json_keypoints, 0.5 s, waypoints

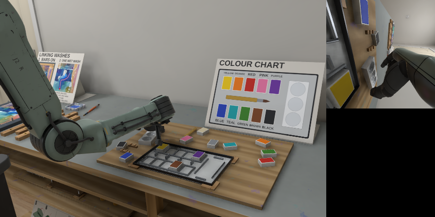R 634 -145 874, 79 -9 -60, 13 99 2, 54, tips 19 6 149, 19 106 150, 8 52 89, -13 48 79. Camera -428 -471 1348, 91 23 -33, 21 -97 -8
{"arm": {"points": [538.8, -134.1, 946.9, 628.9, -181.6, 873.5, 638.6, -108.5, 875.0], "thumb": [19.4, 6.2, 148.8], "index": [19.1, 105.8, 150.3], "middle": [7.6, 52.3, 89.4], "ring": [-13.2, 48.1, 79.4]}}

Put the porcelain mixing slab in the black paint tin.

{"arm": {"points": [538.8, -132.9, 925.0, 629.7, -169.8, 851.5, 636.7, -120.2, 852.4], "thumb": [19.3, 23.8, 148.8], "index": [19.2, 90.7, 150.3], "middle": [7.6, 52.3, 89.5], "ring": [-13.2, 48.1, 79.5]}}
